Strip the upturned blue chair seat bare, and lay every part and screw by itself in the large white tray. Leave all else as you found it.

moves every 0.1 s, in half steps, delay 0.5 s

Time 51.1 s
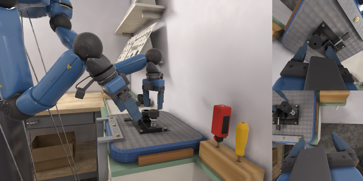C510 R495541369547585525547500412094e405536374 L519552425501600500426500567069e447511459

L500516500
L500532500
L500536500
L500534500
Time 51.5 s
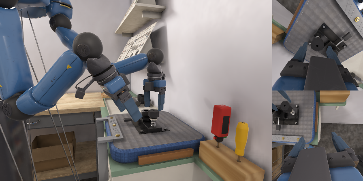C510 R495541369547585525547500412094e405536374 L520552423500600500428500570069e448509457

L500520500
L498506501
hold
hold
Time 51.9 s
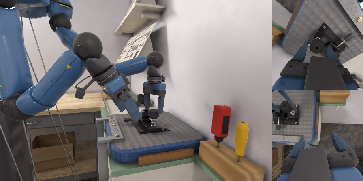C510 R495541369547585525547500412094e405536374 L520557423500600500428500570069e448509457

L500500500500500500460
L500500500500500500460
L500500500500500500460
L500500500500500500460
L498500501500500500490
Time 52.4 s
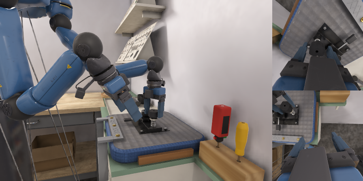C510 R495541369547585525547500412094e405536374 L519560424500600500428500570069e447510457

L499500503500500500490
L499500503500500500490
hold
hold
